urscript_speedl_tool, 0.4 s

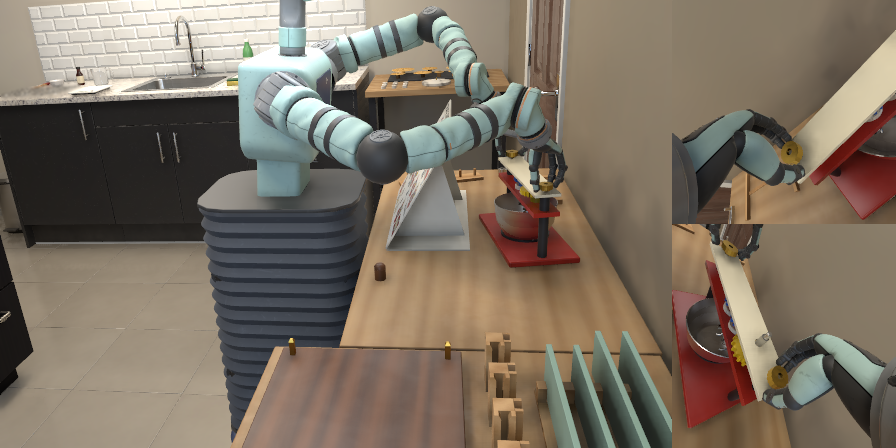R 396 427 1236, 0 100 0, 84 0 54, 35, tips 13 15 104, 20 63 105, 5 63 105. L 395 428 1495, -1 100 0, -100 -1 1, 35, tips 12 -16 104, 20 -63 105, 5 -63 105. Base. Camera 605, -3 36 93, 100 7 0

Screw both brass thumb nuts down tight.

speedl(in_tool([-0.002, 0.001, 0.000, -0.01, -0.01, -1.22]), a=5) # right
rq_move(143) # right
set_thumb([0.000, 0.000, 0.000]) # right
set_index([0.000, 0.000, 0.000]) # right
set_middle([0.000, 0.000, 0.000]) # right
speedl(in_tool([0.001, -0.002, -0.002, 0.00, 0.00, -1.36]), a=5) # left
rq_move(145) # left
set_thumb([0.000, 0.000, 0.000]) # left
set_index([0.000, 0.000, 0.000]) # left
set_middle([0.000, 0.000, 0.000]) # left
set_base([0.000, 0.000, 0.000])
